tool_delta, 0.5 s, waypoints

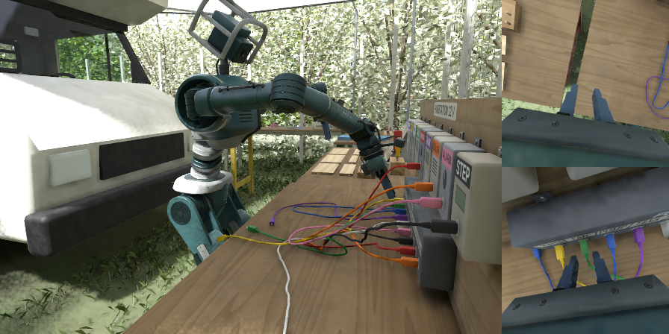R 415 272 998, 41 90 -14, -35 1 -94, 28. L 336 148 1502, 21 97 -8, -34 -1 -94, 28. Base. Camera 368, 0 18 98, 100 2 0

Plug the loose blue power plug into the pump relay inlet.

R497520381500494500500 L571584551502514495500 B500500500
